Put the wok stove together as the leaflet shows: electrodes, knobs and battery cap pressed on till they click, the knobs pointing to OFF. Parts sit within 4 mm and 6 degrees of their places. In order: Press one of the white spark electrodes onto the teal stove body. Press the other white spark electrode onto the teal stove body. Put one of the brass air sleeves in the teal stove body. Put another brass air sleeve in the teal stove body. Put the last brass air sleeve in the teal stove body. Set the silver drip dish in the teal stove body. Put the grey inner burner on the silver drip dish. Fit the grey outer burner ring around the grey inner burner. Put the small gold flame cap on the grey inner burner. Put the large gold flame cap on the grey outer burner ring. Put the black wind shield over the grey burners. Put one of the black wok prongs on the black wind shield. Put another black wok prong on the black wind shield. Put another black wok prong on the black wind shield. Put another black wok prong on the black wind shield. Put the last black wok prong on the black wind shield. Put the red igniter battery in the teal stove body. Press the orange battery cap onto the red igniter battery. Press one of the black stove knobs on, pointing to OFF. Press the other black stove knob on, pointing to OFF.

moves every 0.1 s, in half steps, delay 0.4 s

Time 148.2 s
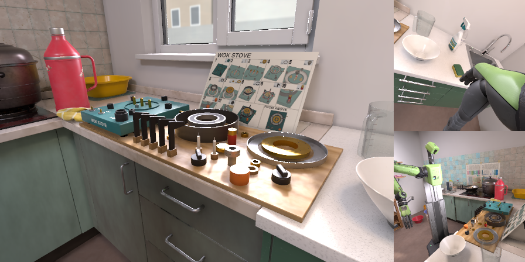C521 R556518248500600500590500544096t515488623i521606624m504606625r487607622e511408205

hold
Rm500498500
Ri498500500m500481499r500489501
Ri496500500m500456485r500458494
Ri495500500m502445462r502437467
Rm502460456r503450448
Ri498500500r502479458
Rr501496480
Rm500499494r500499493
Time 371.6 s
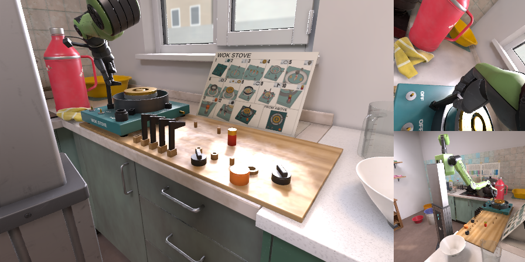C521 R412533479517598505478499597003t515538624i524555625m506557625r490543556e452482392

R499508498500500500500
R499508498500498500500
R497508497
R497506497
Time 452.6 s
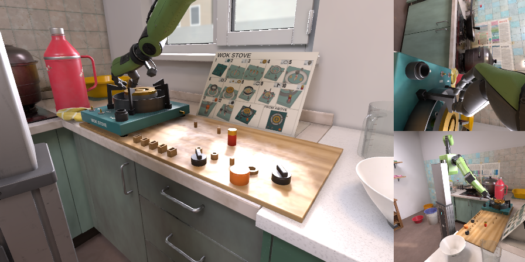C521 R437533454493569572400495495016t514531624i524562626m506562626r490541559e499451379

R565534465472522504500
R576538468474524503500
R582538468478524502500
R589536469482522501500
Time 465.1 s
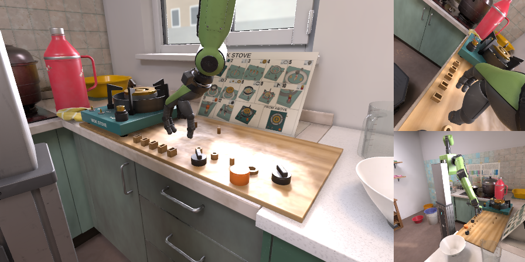C521 R487558398502600500424502565053t515513624i524581626m506581625r490540566e505441360

R566494417507498494500
R554504418506500490500
R539514425507502488500
R522516444506502490500
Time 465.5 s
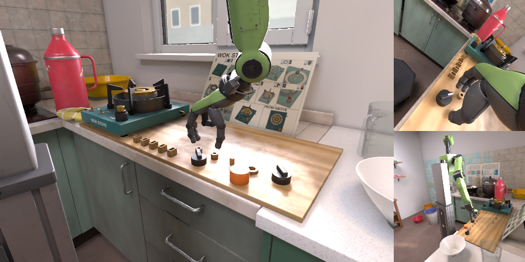C521 R502558384499600504422497562053t515513624i524581626m506581625r490540566e503444352

R509512464502502493500
R504508484
R501504498499500498500
hold
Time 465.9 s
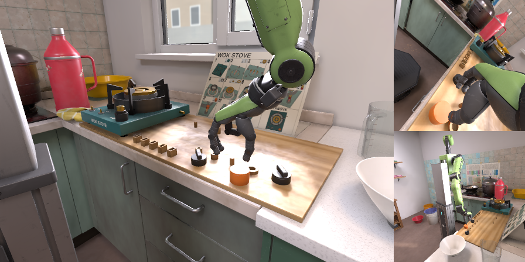C521 R516558364505599510421498562053t515513624i524581626m506581625r490540566e498449345

hold
hold
hold
R499502498498504501500
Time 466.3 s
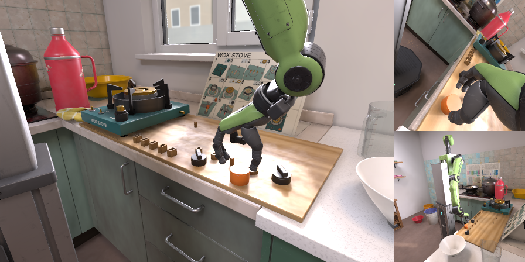C521 R517560359509599511422500562053t515513624i524581626m506581625r490540566e496452343

R499508498498508501500
R500520500498514501500
R502526501500518500500t500505500i500496499m500496500
R502524499500516500500t500506500i500495499
R500516500500512500500i500495500m500496500
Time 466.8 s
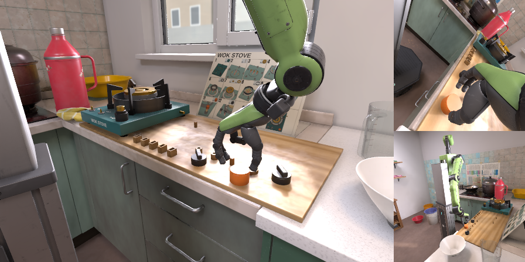C521 R517560359509599510422501563053t515513624i524581626m506581625r490540566e496452342

R500508500t500504500i500496500m500496500
R500502500500502500500t500504500i500496500m500496500
Ri500496500m500496500
Rt500499500i500496500m500499500
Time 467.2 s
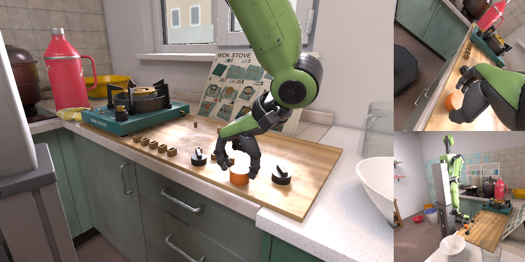C521 R518565359509599509430501571046t515516624i524578625m506578625r490540566e492459344

Ri500496500m500501500
Rt500503500i499500500m500499500
Rt501513498i499497500m500495499r500500498
Rt501515497i499496499m500494498r500500497
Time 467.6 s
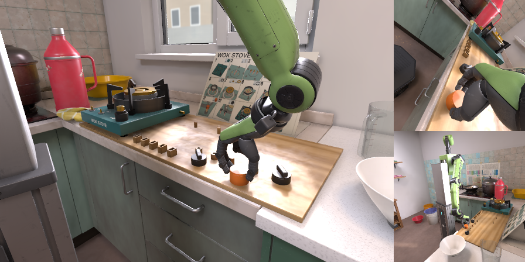C521 R518566359509599508432500573039t515520624i524573625m506574625r490540566e490460345

Rt501511498m500495499
R498494501500496500500t501512498i500494499m500493499r500500497
R499486502500492500500t501514497i499493498m500492498r500500497
R497470513501486504500
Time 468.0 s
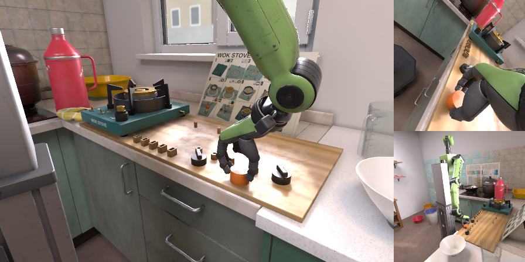C521 R518566359509599508432500573037t515520624i523572625m506574625r490540565e490460345

R494456529501484510500t501516497i499492499m500491498r500501497
R481458559498488515500m500491498
R464468585494492516500
R450478595492496515500i499492498r500501498
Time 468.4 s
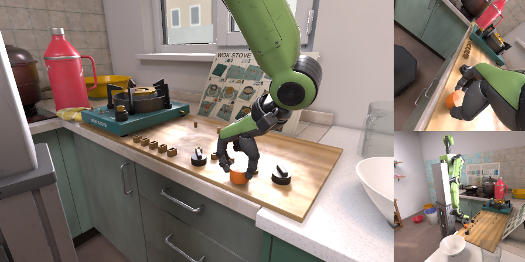C521 R518564360509599508430500571035t515522624i524571625m506573625r490540561e492458344

R441486592489500512500
R433492586488502508500
R427494581489504505500r500501499
R424498576490506503500
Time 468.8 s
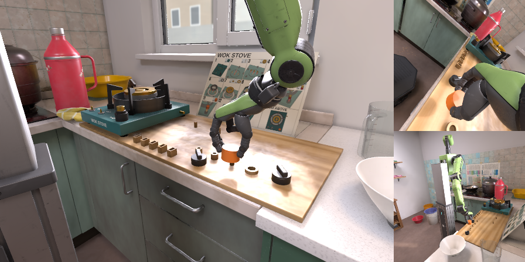C521 R513556372499600507424494564035t515522624i524570626m506573625r490541558e500447348

R419500573493508498500t501517496m500491497
R416500572495510495500t501520495i499491498m500490497
R414498570496512493500t500517496i499493498m500491497
R413492566499512490500t501520495i499492498m500490497
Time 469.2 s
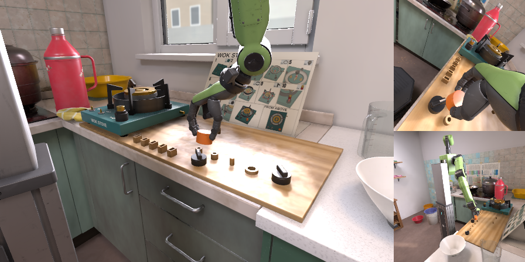C521 R499554391493600498425496566035t515522624i524570625m506573625r490542557e505441358

R412486564501512489500t501521495i499491498m500489497
R411478561503514489500t502522494m500489496
R409470555506514490500
R412460548506516492500t502523494i498490498m499488496
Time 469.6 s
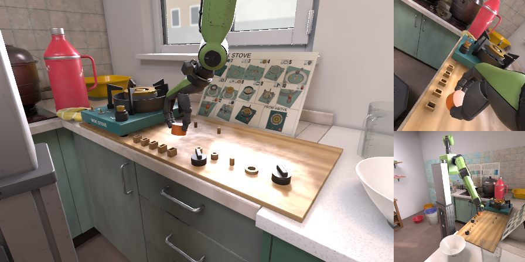C521 R483554404495600494429501570035t515522624i524570625m506573625r490543556e506439367

R413454543509516493500
R415450545510518493500
R422454547512522492500
R431482549515524494500
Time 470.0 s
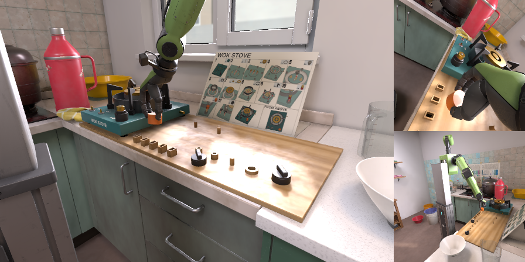C521 R461549419503600495438506578034t515522624i524570625m506573625r490543556e505440373

R439512548513522494500
R453524534505516496500
R472522518501508498500
R488514510
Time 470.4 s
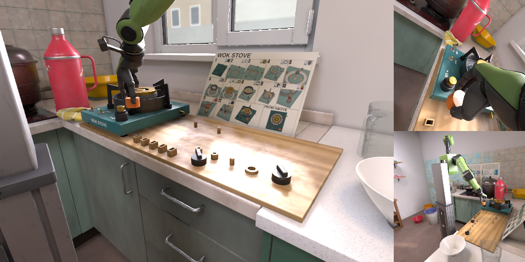C521 R445539428508600500448504585034t515522624i523570625m505573625r490543556e502447374

hold
hold
hold
R499498498
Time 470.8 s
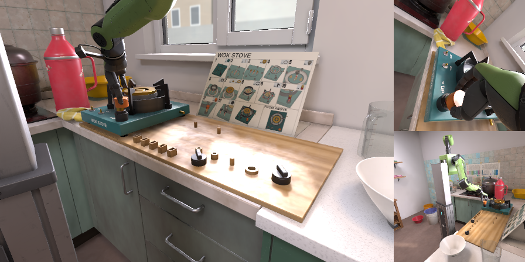C521 R433541437512599505461500592034t515522624i523570625m505573625r490543556e489466366

hold
R498500501502498499500
R495504504501494498500
R492508502
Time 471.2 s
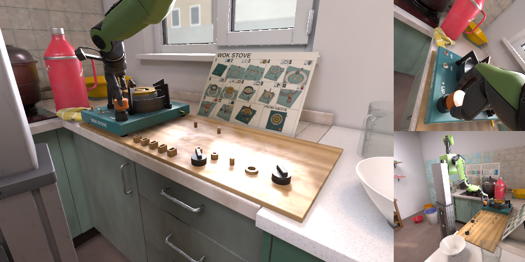C521 R433543438512599505461500592034t515522624i523570625m505573625r490543556e488467366

R494508502t500522494
R496506501500498500500
hold
R500500500500500500500
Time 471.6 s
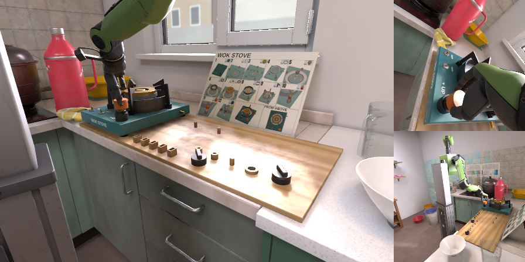C521 R432543438513599506459500591034t515522624i523570625m505573625r490543556e487467366

hold
hold
hold
R500502500
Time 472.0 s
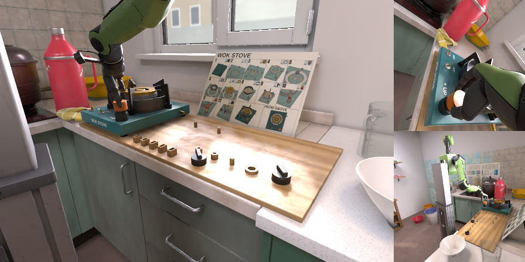C521 R431544438513599507458499591034t514522624i523570625m505573625r490543556e485469365

R502506499
R500508500
R500510500
R500514500
R500500500t504522494
hold
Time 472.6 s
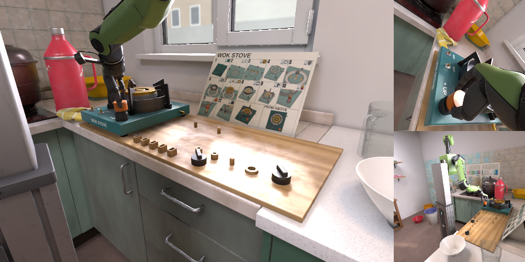C521 R432544438513599507458499591034t514522624i523570625m505573625r490543556e485469365

hold
hold
hold
hold
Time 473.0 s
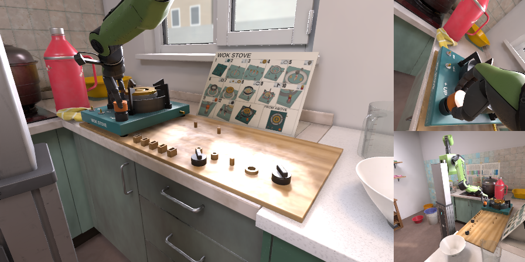C521 R431545438513599507458499591034t512522624i523569625m505573625r490543556e485469365

hold
R500500500
R500498500
R500496500
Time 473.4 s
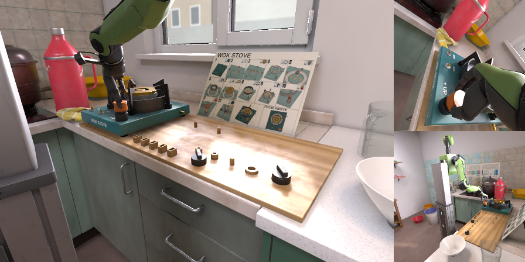C521 R431545438513599507458499591034t514522624i523569625m505573625r490543556e485469365

Rt501518496i499492498m501489497
Rt501515497i499493498m501491498
hold
hold
hold
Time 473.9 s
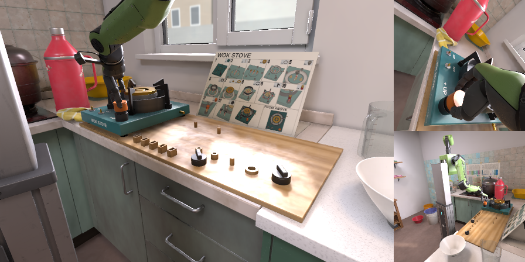C521 R432544438513599507458500591034t515522624i524569625m505573625r490543556e485469365

hold
hold
R499504498499500498500
R499508498
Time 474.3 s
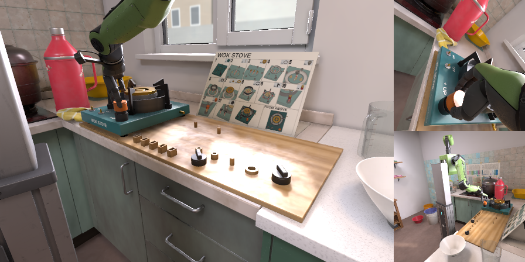C521 R432544438513599507458499591034t515521624i524569625m506573625r490543556e485469365

R498508501
R500500500t502518496m500490497
Rt503519495i499492498
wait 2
Rt502519496m500489497
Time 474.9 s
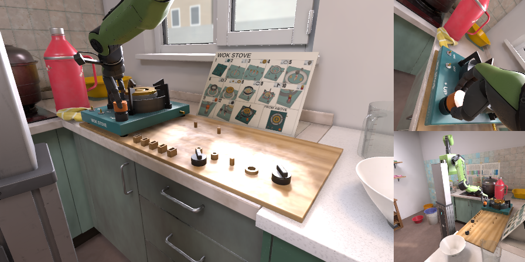C521 R431545438514599506458500591034t513522624i524569625m506573625r490543556e485470365

hold
hold
hold
hold
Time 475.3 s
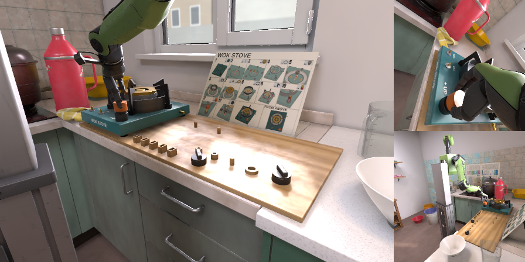C521 R431545438514599506458500591034t514522624i524569625m506573625r490543556e485470365

R500498500
R500496500
R498496501
hold
R500498500
hold
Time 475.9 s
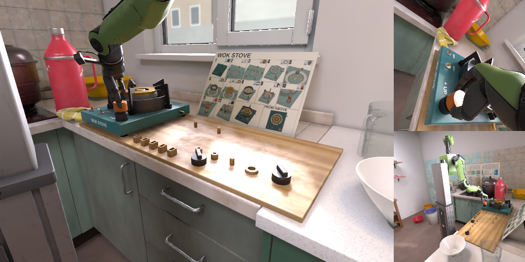C521 R432545438514599506458500591034t514522624i524569625m506573625r490543556e485469365

hold
hold
hold
R499502502
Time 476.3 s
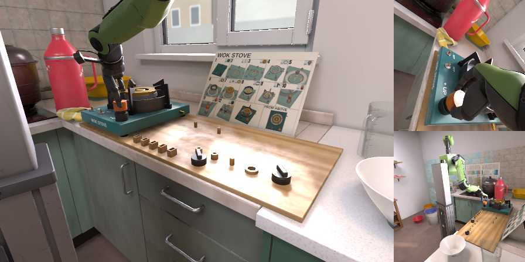C521 R431544438514599506458500591034t514522624i524569625m506573625r490543556e485469365

R499506502
R498508501
R498508501
R500512500t503521495i499491498m500488496
R500498500t504523495
Rm500487496
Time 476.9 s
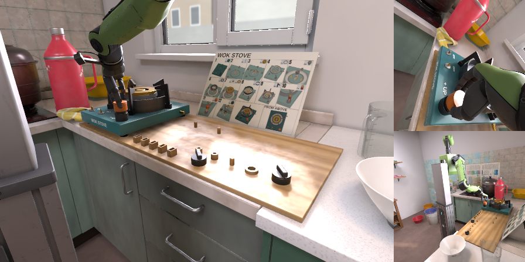C521 R431545438514599506458500591034t514522624i524569625m506573625r490543556e485470365

Rt503523494i498491498
hold
hold
hold
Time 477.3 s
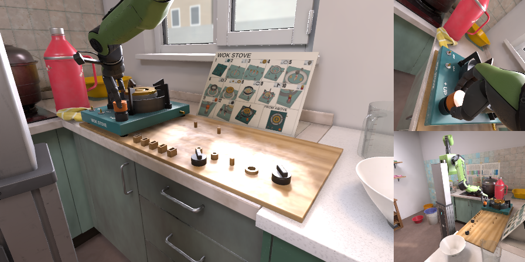C521 R431545438514599506458500591034t515522624i524569625m506573625r490543556e485470365

hold
hold
R500498500
R500496500
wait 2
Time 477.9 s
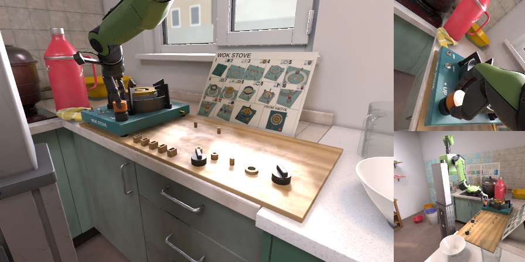C521 R431545438514599506458500591034t515522624i524569625m506573625r490543556e485470365

hold
R500500500499500498500
R501500498t501522494
R501502496
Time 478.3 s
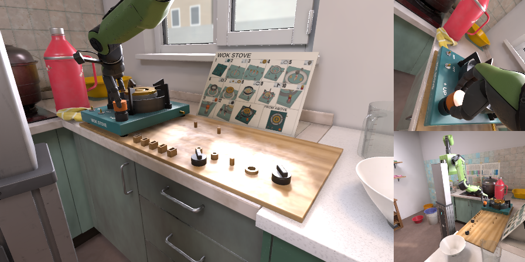C521 R431544438514599506458500591034t516522624i524570625m506573625r490543556e485470365

R501508498
R500510500
R500500500
hold
hold
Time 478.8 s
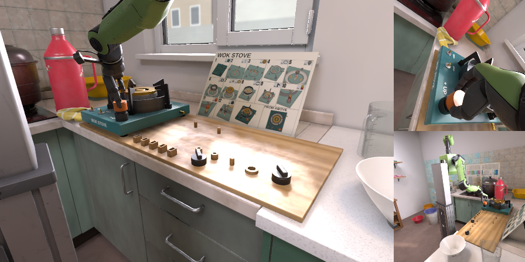C521 R432544438515599506458501591034t516522624i524569625m506573625r490543556e485470365

hold
R500498500
hold
hold
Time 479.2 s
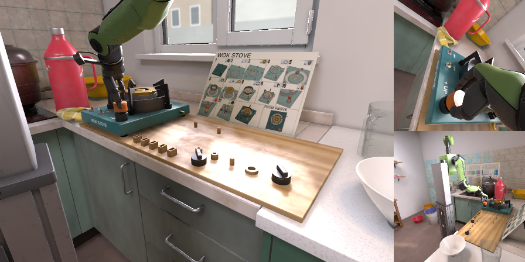C521 R432545438515599506458501591034t515522624i524569625m506573625r490543556e485470365

R500500500
hold
R500498500500502500500
R500494500
